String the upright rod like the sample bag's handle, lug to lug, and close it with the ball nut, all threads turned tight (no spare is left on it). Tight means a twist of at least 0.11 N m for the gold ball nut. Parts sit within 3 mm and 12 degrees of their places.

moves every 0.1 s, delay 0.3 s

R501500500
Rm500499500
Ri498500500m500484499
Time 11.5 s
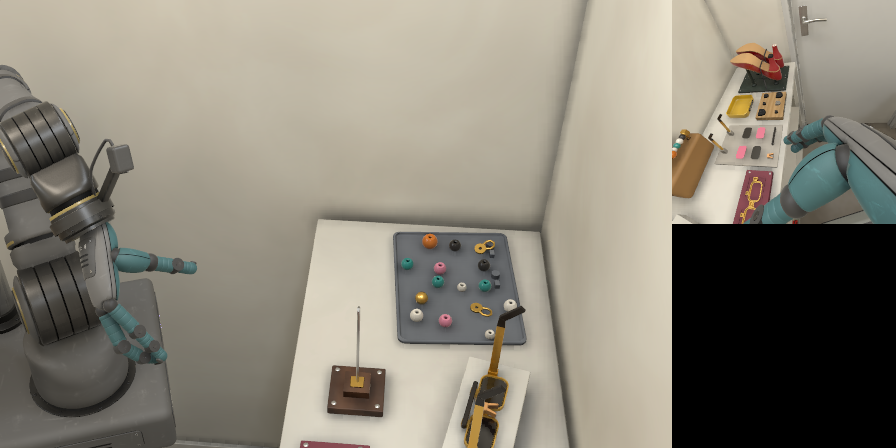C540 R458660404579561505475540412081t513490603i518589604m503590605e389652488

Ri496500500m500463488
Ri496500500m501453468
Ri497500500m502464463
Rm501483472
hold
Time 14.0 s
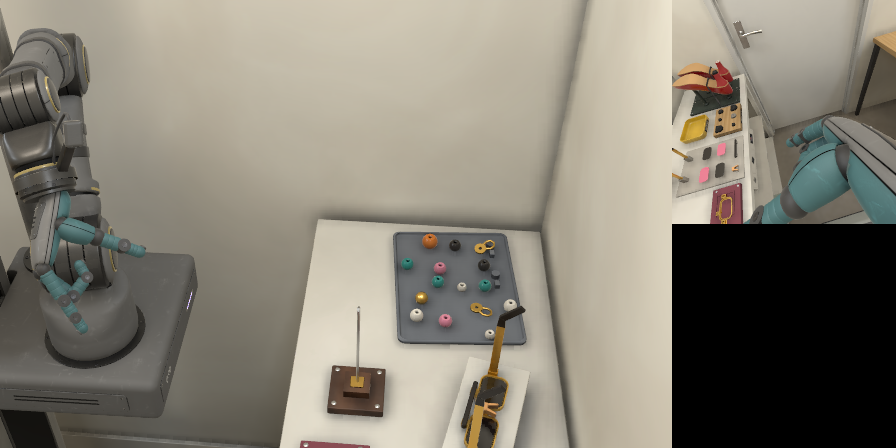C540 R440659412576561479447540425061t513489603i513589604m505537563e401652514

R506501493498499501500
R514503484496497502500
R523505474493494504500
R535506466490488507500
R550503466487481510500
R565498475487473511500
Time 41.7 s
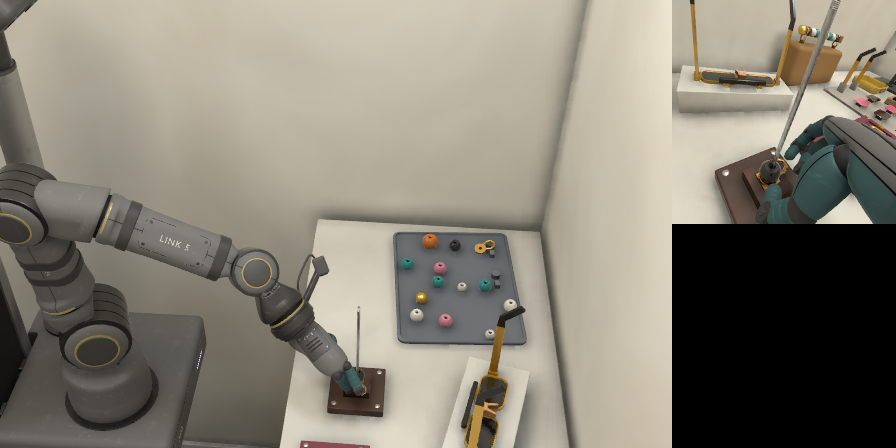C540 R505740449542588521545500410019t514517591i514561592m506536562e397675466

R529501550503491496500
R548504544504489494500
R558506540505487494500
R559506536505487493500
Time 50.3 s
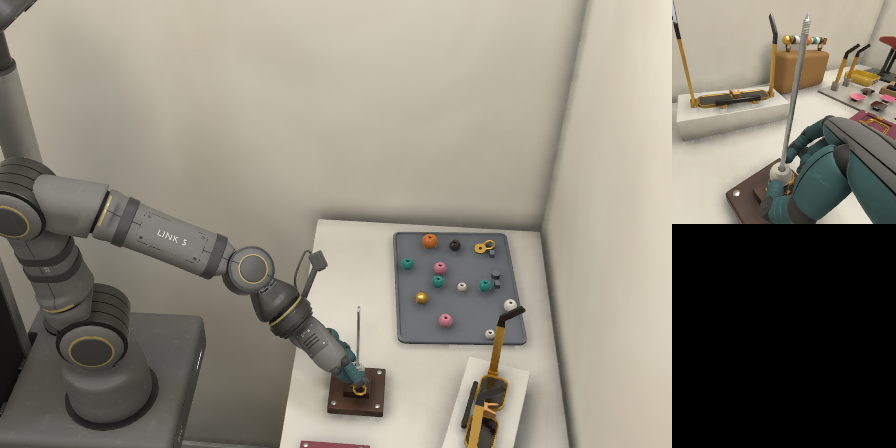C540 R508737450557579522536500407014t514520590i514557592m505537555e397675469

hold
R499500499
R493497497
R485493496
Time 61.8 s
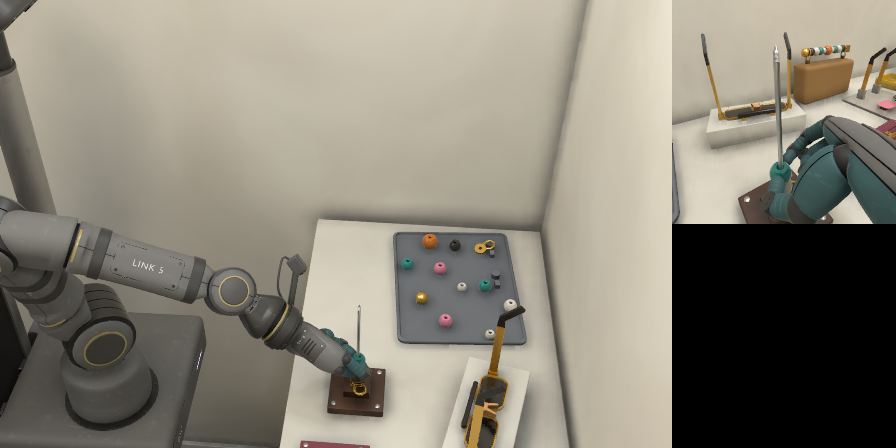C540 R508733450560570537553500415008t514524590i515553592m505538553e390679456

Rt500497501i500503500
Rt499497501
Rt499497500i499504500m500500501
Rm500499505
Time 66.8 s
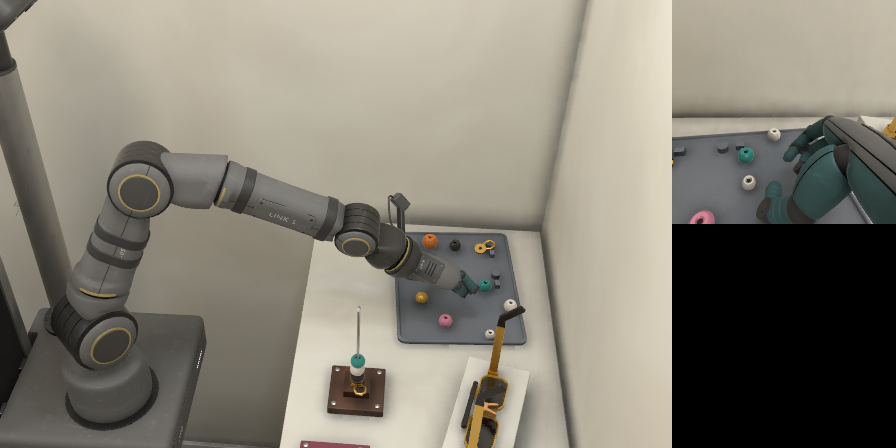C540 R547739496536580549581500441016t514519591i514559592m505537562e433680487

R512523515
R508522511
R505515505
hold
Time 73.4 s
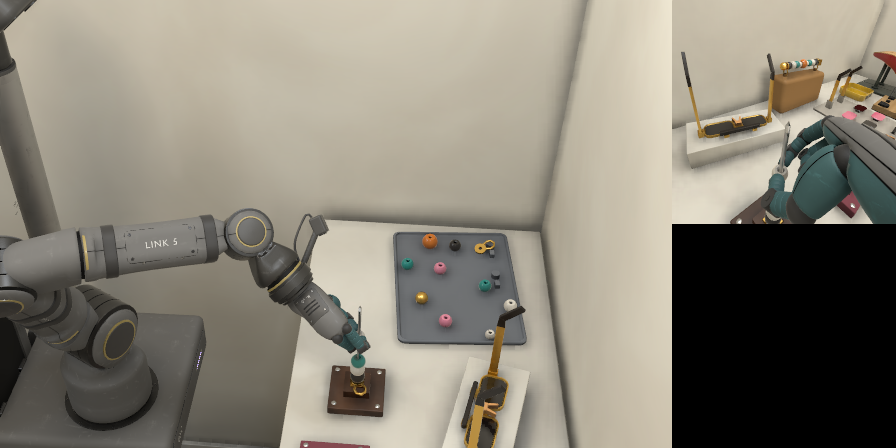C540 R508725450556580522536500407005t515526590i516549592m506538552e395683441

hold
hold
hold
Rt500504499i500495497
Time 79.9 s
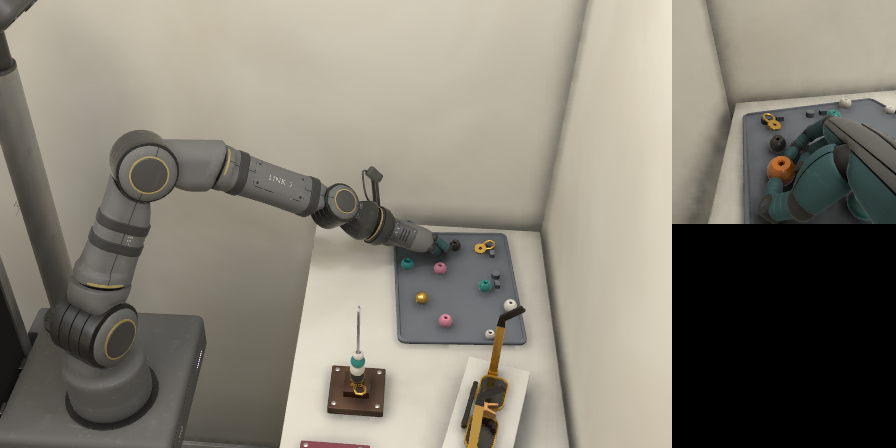C540 R541748530542571557581500441013t514522591i514557592m506536562e431683499

R500492499i501495499
R499484498t501505499i501495499m500500497
R496472490500502500500t500506498i501495498
R492465479500504500500i501494498m500500497
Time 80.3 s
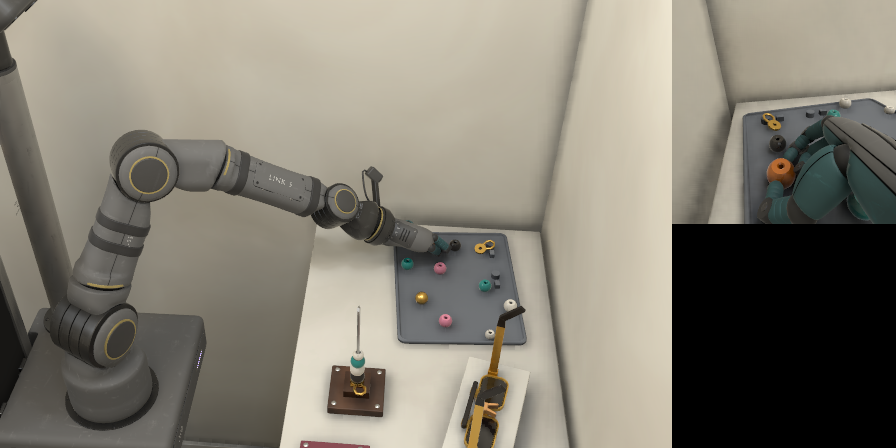C540 R541748530542571557581500441013t514521590i515555591m506536560e431683499

R486461465500508500500m500500497
R481462453500510500500
R477464446500512500500t500503498i501495498m500500498
R475466442500513500500i501494498m500501498
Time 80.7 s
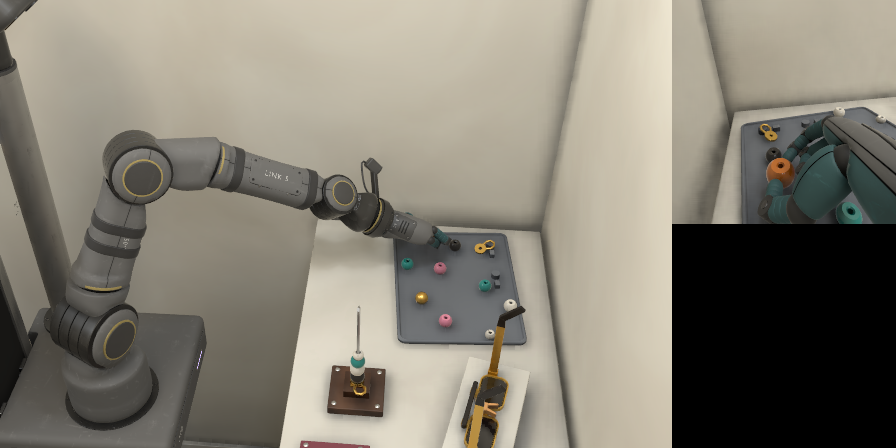C540 R540741528543571556580500440012t514521591i515555592m506536557e428681494

R475467441500514500500t500504498
R475467440500514500500t500505498i501493497
R476467440500514500500i501492497
R476466440500514500500
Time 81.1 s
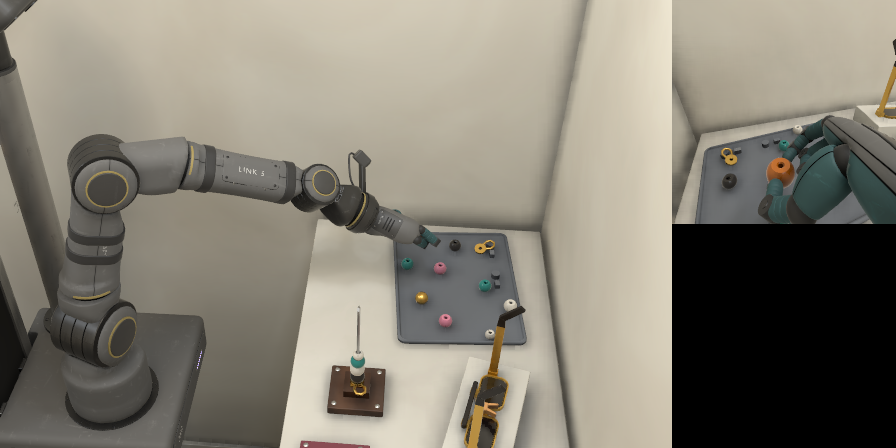C540 R534729513549571551573499431012t514522591i515555592m506537554e419675482

R476466441500514500500
R476465441500514500500
R475465441500514500500
R475465441500514500500
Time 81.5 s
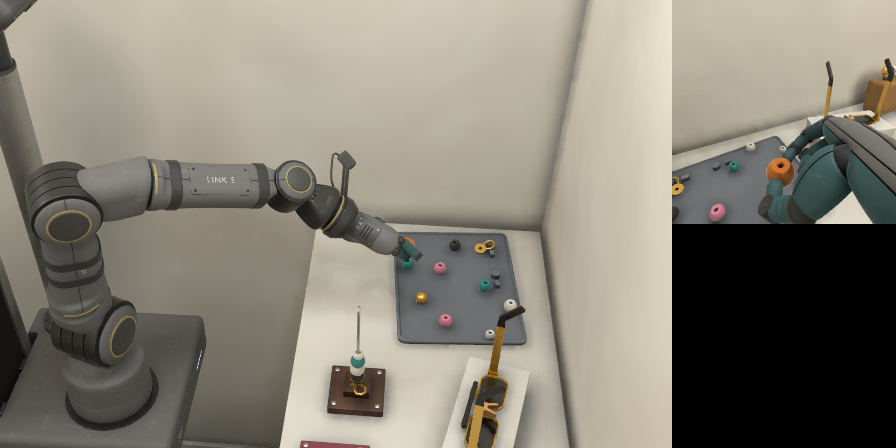C540 R525718492557570543560500420012t514522591i515555592m506537553e409675460

R475466441500514501500e476512475
R476467442500514501500e478511479
R477474444500513501500e480511482
R479484448500512500500e481510487
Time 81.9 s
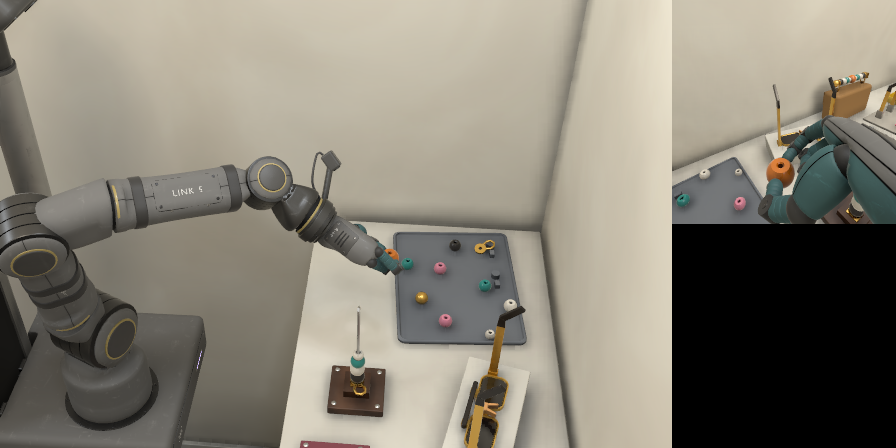C540 R518707473563570534547500412012t514522591i515555592m506537553e400678450

R484497459499509500500e483508491
R489506472499506500500t500504498i501494497
R494508485t499502499i500496499
R498506493500502500500i500496498m500500502
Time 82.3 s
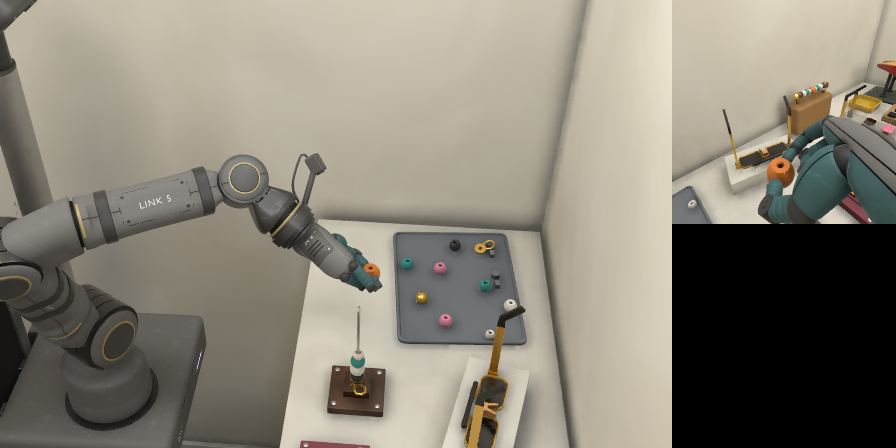C540 R511699457566571526536500407012t514522591i515555592m506537553e395681446

hold
Rm500500502
hold
hold
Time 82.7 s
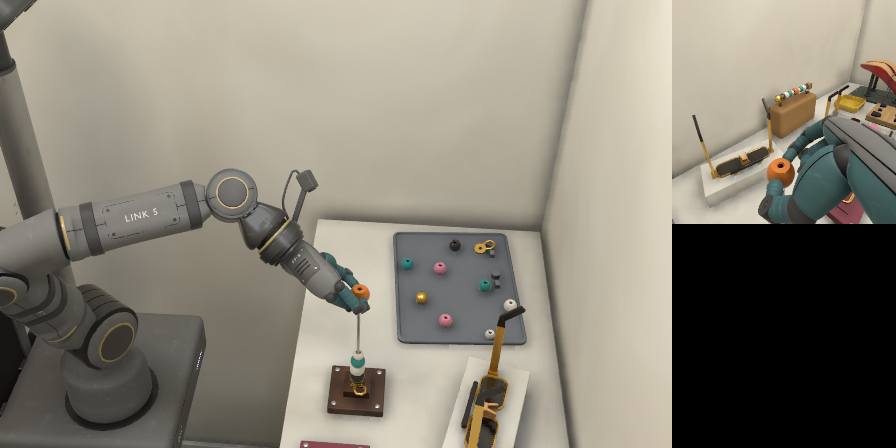C540 R508701450567571522531500405012t514522591i514555592m506537553e392683444

R501504500i501495498
R501509500
R501515500
R501520500t500503498
R501529500
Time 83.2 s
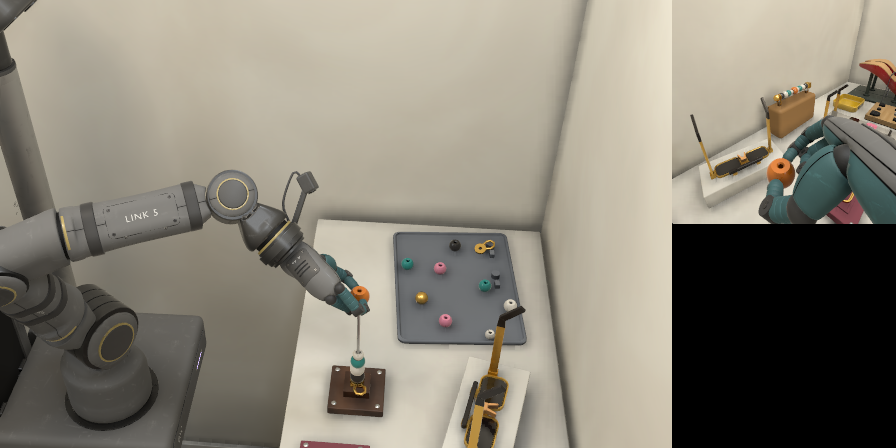C540 R508702450567571522531500405012t514522591i514555592m506537555e392683444

R501537500m500500499e498500501
R500544500i501494498e499499502
R500545500e501498504
R500540500e502497506
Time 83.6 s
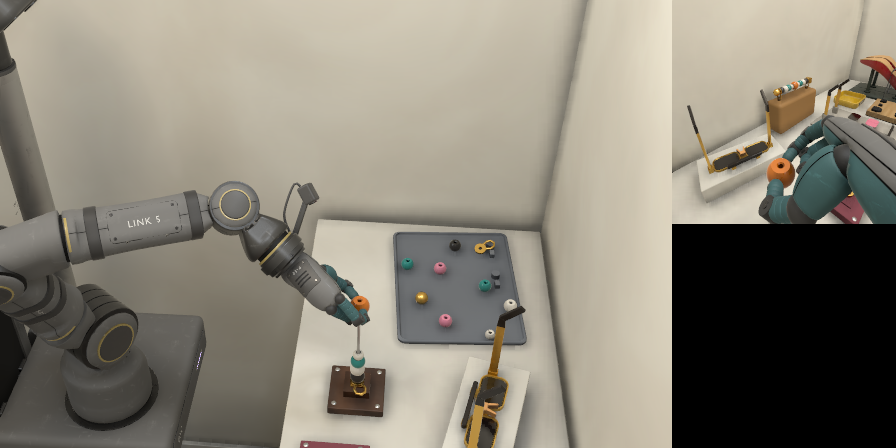C540 R509709450568570522531500405012t514522591i515555592m506537555e391682445

R500531500
R500519499
hold
R501504499
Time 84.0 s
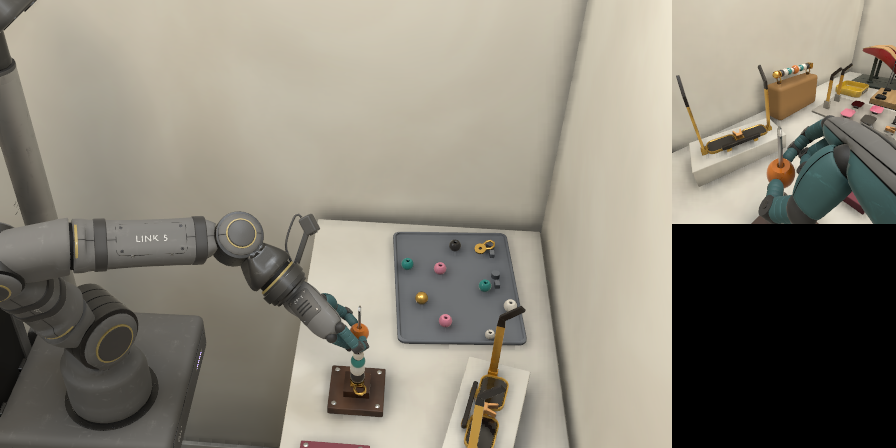C540 R509722450568570522531500405012t514522591i515555592m506537554e391682447

R501501500
hold
hold
Rt500502499i501496498
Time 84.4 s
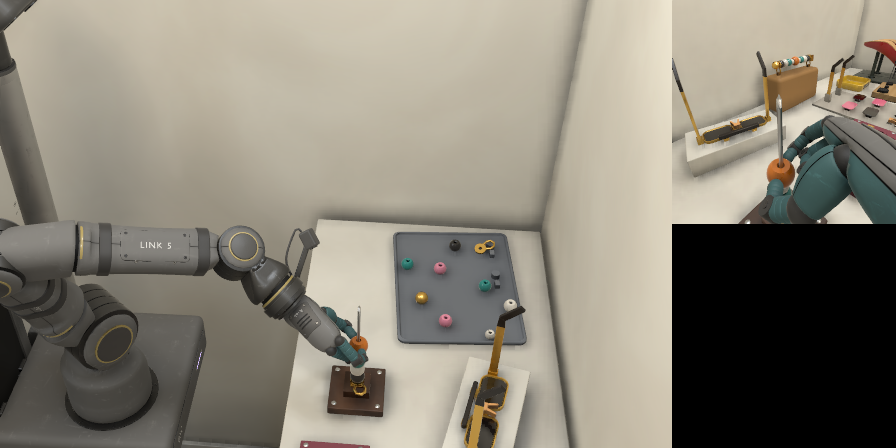C540 R509726450568570522531500405012t514522591i515555592m506537554e392681447

Rt500501500i500498500
Rt500499500i500501500
Rt500498500
Rt500498500i500502500
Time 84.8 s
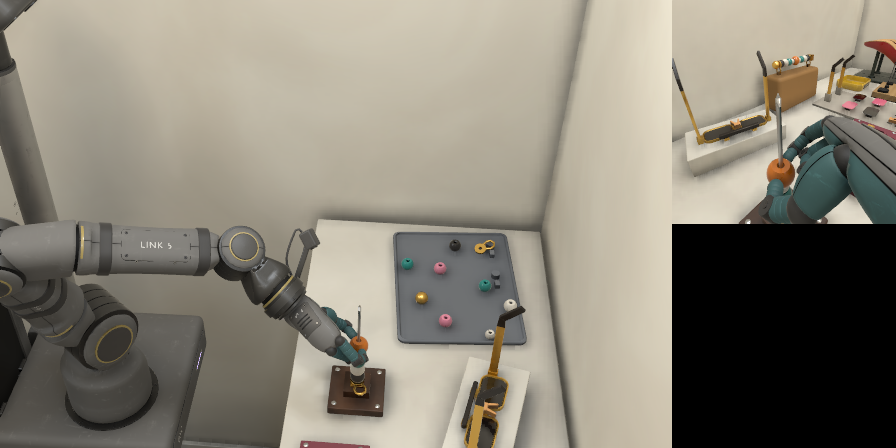C540 R509726450568571522531500405012t514522591i515555592m506537554e392681447

Rt500498500
Ri500501500
R500500499t500500499i500501500m500500502
R499500499t500501500m500500505
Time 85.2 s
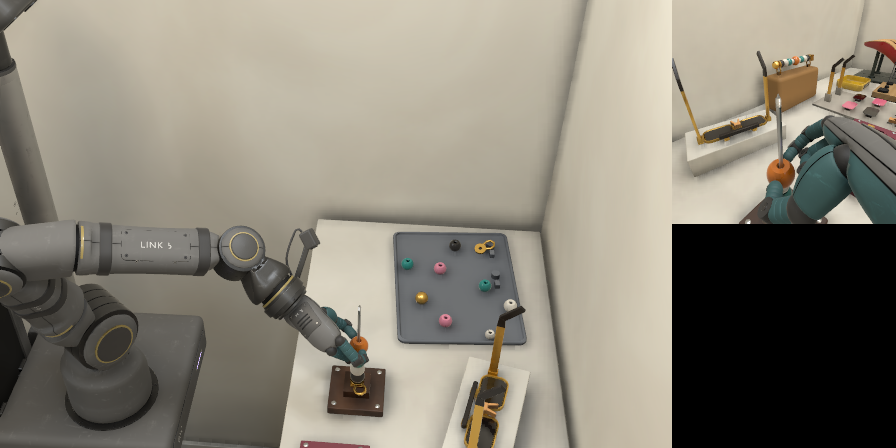C540 R509726450568571522531500405015t514520591i515557592m506537554e392681447

R494497497t500501500m500499506
R487493497m500500505
R476488502500501500500m500500503
R469485512499502500500m500500502
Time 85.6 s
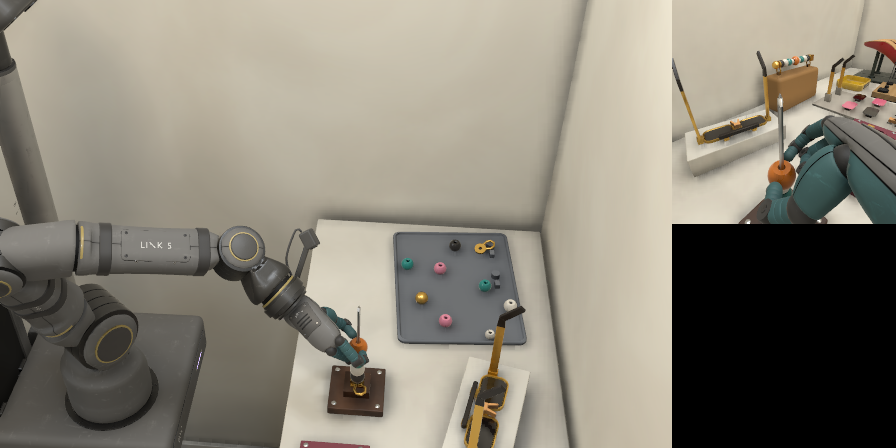C540 R508725450568571522531500405016t514519591i515558592m506537557e391682447

R473487530499503500500e486508495
R485492546498505500500e505495507
R510502548498506500500e529479523
R534512541497507500500e548469541
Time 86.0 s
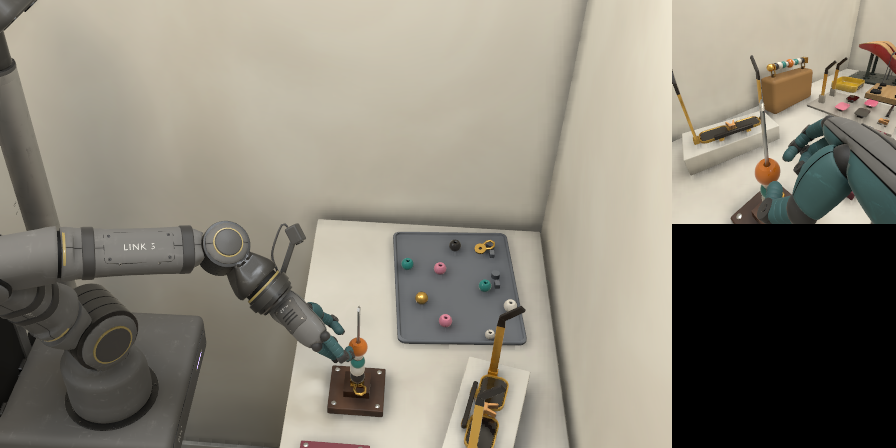C540 R502723450568570521530500405015t514520591i515558592m506537561e386685445

R553520529498506500500e560468553
R562524521498506500500
R565525517498506499500
R566525515498506499500
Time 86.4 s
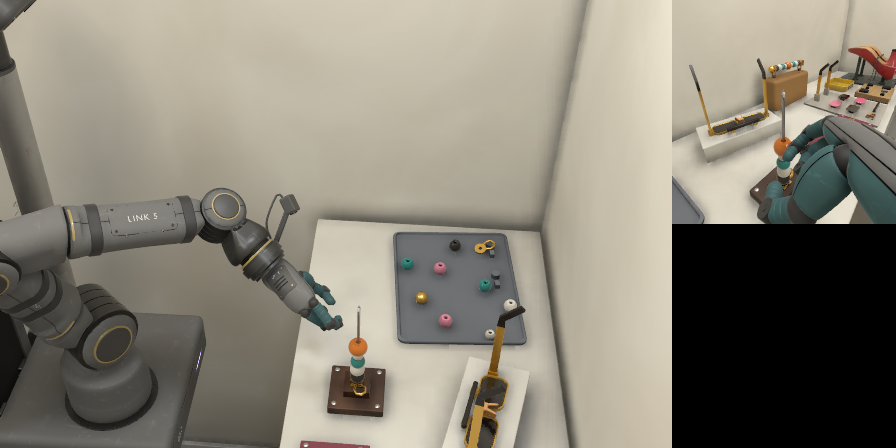C540 R502722463569571515524497403015t514520591i515559592m506537562e391681450

R567525514498505499500
R566525513498505499500
R563523513498505499500
R558521512498505499500
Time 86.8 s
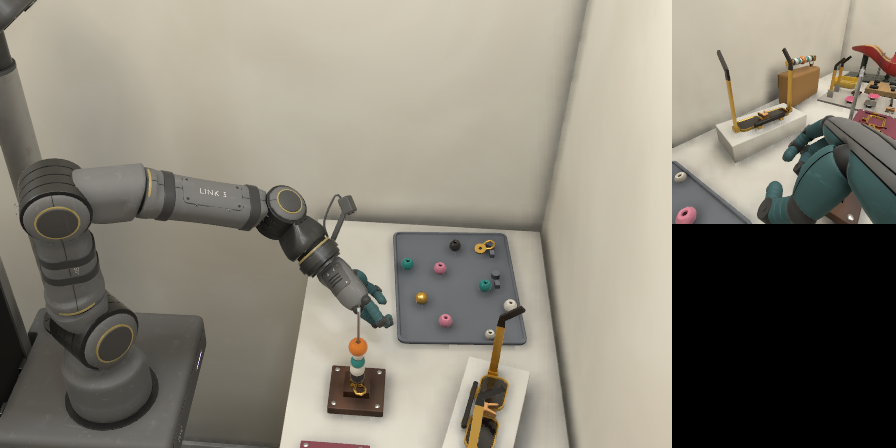C540 R521729470570571509517495402015t514520591i515559592m506537562e411674470

R547518510498504499500
R535514507
R521508503
hold
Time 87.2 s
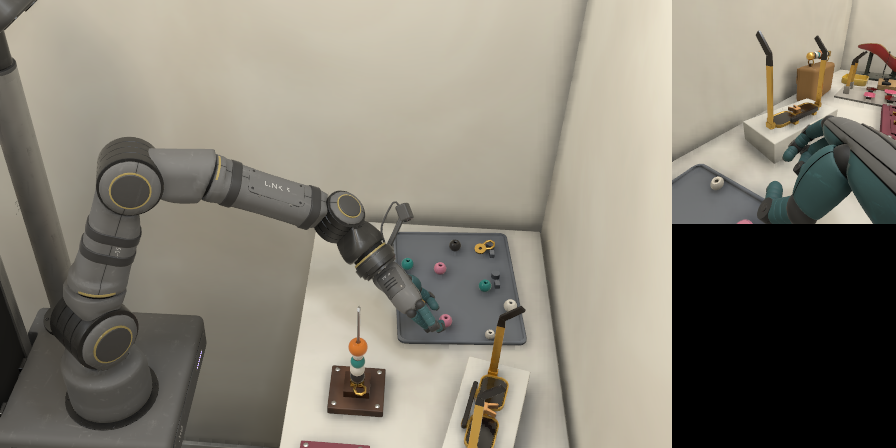C540 R541737474570571503511493401015t514520591i515559592m506537562e431680488

hold
hold
hold
hold
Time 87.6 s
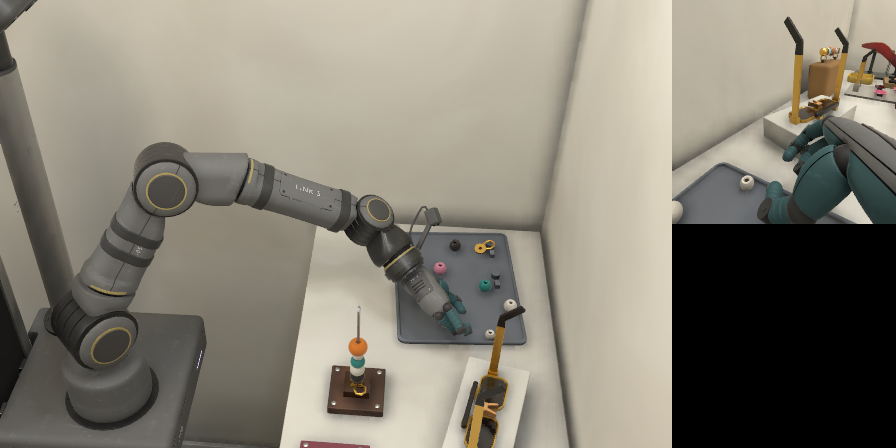C540 R550740476571571500509491401015t514520591i515559592m506537562e439685493

hold
hold
R500499499
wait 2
R507502499
R515506499
R523513499
R527518500
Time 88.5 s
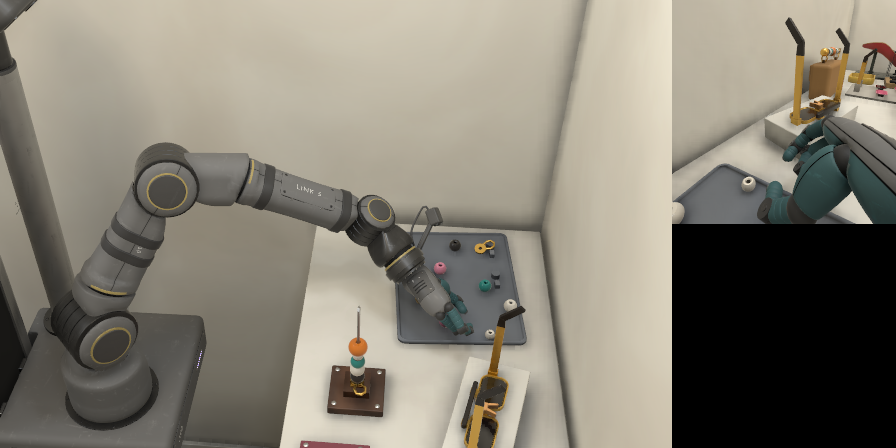C540 R551740476571570500509491401015t514520591i515559592m506537562e440685493

R523521500
R516520499
R508514499
R503508499500501500500
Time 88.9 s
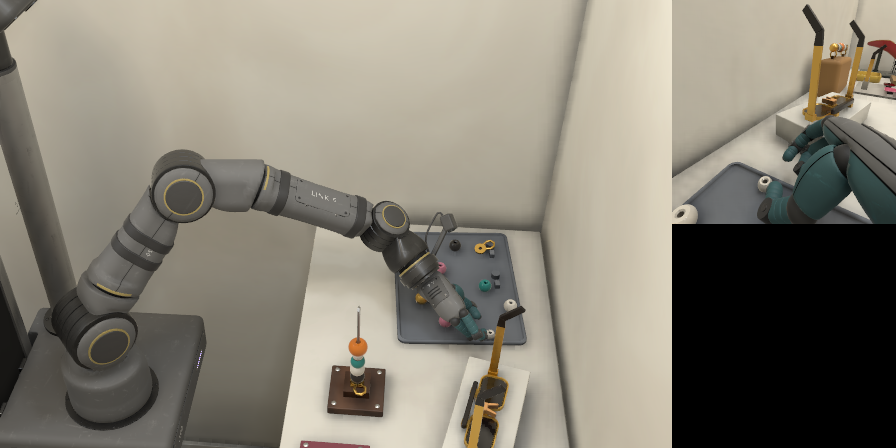C540 R558745476571571500509491401015t514520591i515559592m506537562e447691495

hold
hold
hold
hold
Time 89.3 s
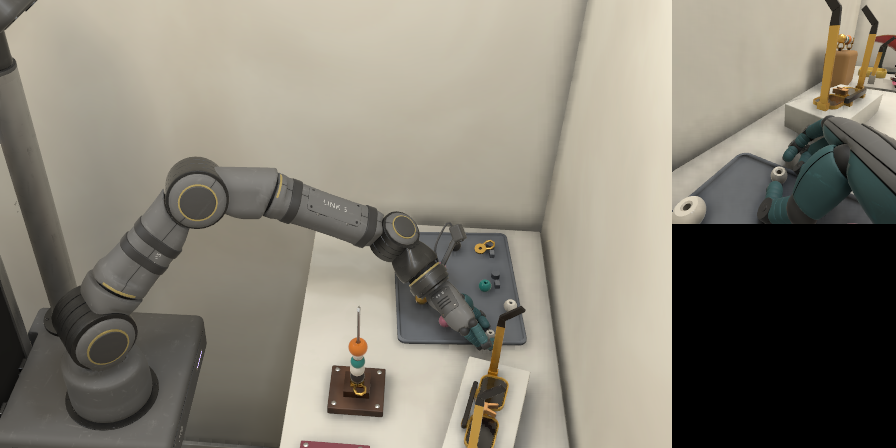C540 R560748476571570500509491401015t514520591i515559592m506537562e449693496

Rt501506500i500494500
Rt501511500
Ri501494499
Rt500504499i501494499
Rt500495499i500499499
Rt500495499i500498499
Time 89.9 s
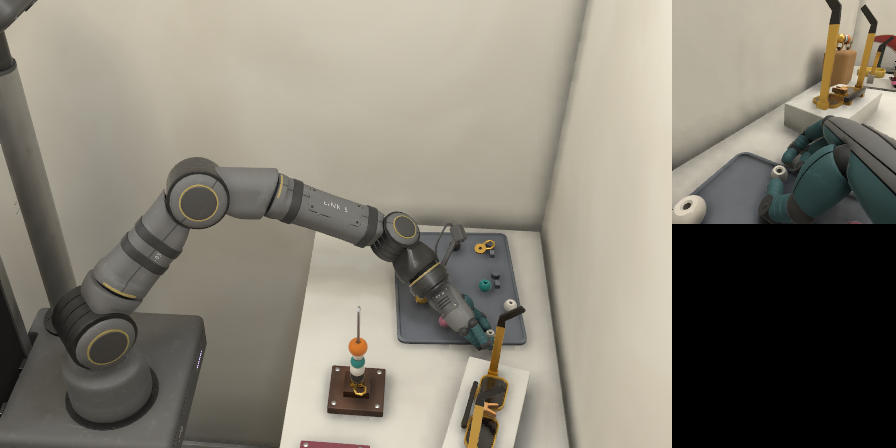C540 R560749476571571500508491401009t514524591i514555592m506537562e449693496

Rt501501498i501495498m500500498
Rt500505498i501493498m500500497
Rt500500501i500499501m500500501
Rt500503501
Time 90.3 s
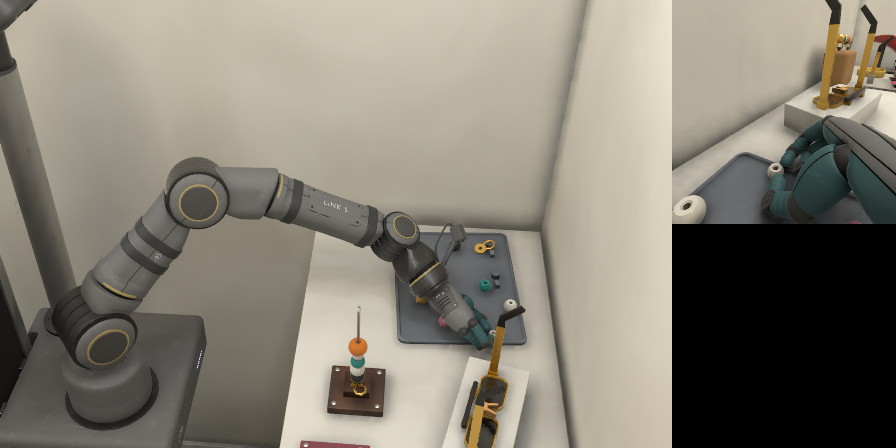C540 R560749476571571500508491401006t514525590i515551591m506537562e449693496

Rt500499501i500501501
Rt500503499i500497499m500500499
R500496499t499500500i499500500m499500500
R500488499t500502501i500501501
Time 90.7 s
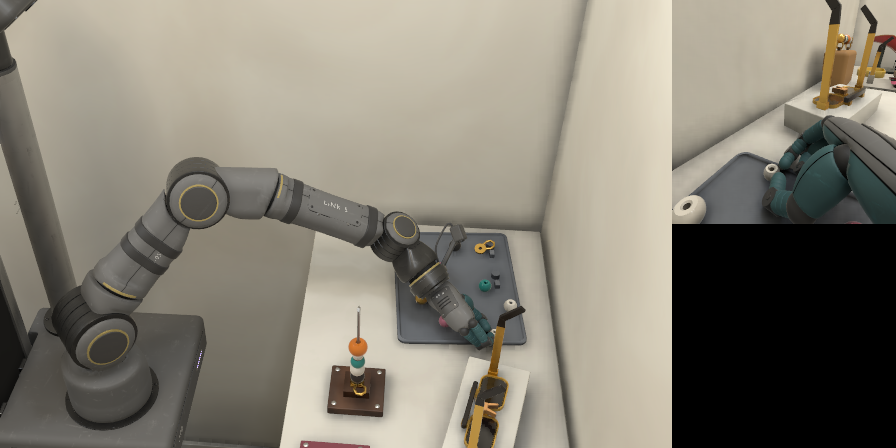C540 R560749476571571500508491401002t515528590i515548591m506536562e449693496

R500485500m500500501
R500488500
Rt500501500
hold
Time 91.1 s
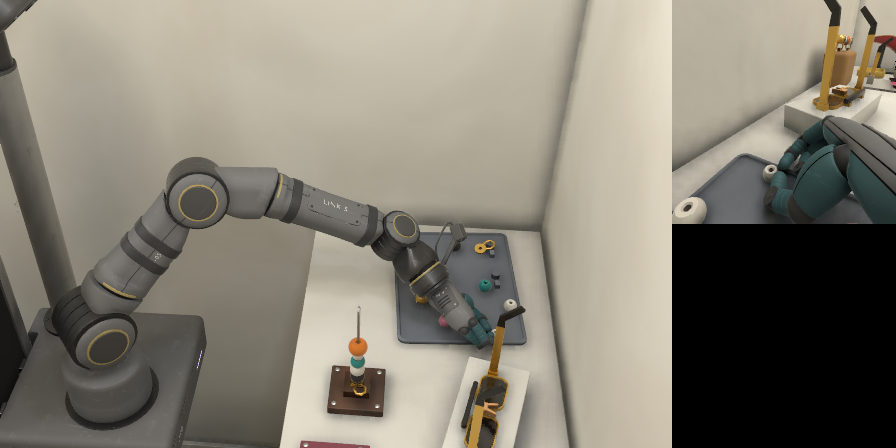C540 R560748476571571499508491401000t514529590i515547591m505536562e449693496

hold
hold
R501500499501500502500t500495500i499506500
R502500500501500503500t499490500i498511500
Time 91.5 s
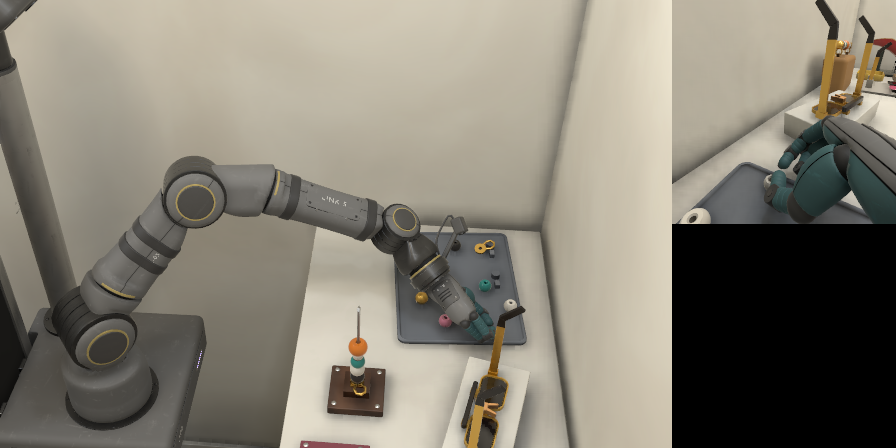C540 R560745476571571500508491401000t515530591i516548592m505536562e448692495

R503500500501500505500
R504500500501500506500
R505500500501500507500t500497500
R505500500501500508500
R505501500501500507500
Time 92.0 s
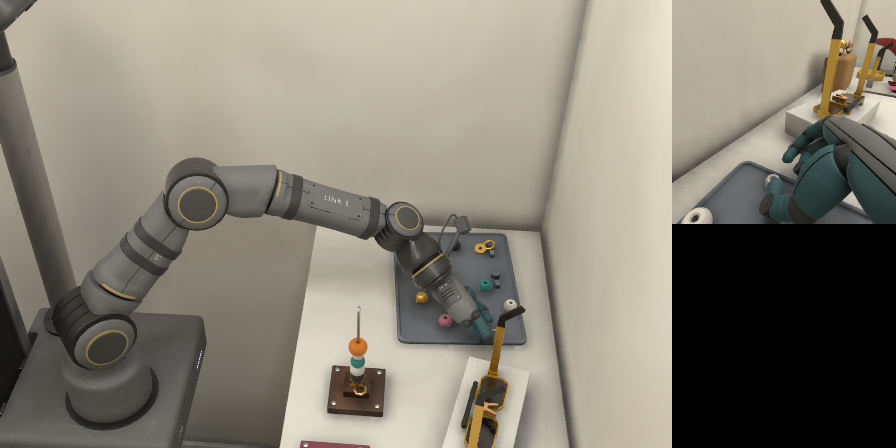C540 R561745476568573500509492401013t514522591i514558592m505536562e449693494

R504501500501501506500
R502504500501501504500
R501507499
R501509499
